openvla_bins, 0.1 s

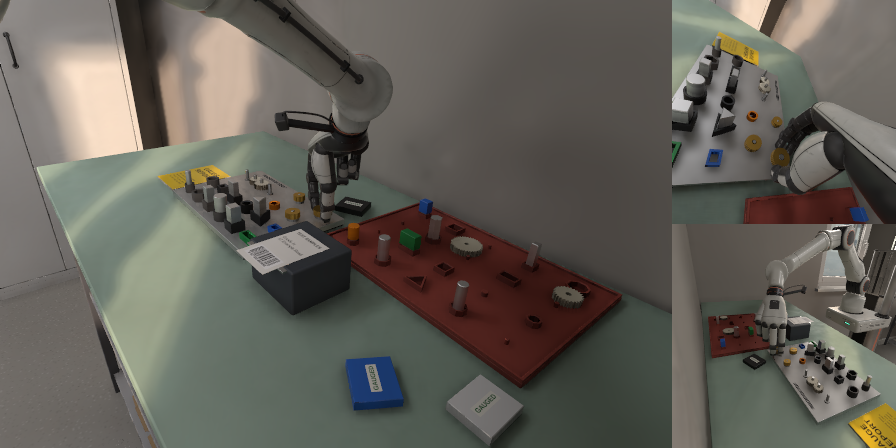R -25 -34 835, -4 89 46, -20 -46 87, 28, tips 21 43 176, 34 93 178, 8 92 178, -14 59 81, -31 59 74. Base. Camera 394, 3 -89 -46

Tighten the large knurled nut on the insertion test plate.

128 128 128 127 145 136 26 128 128 128 128 128 128 128 128 128 128 128 128 128 128 128 128 128 128
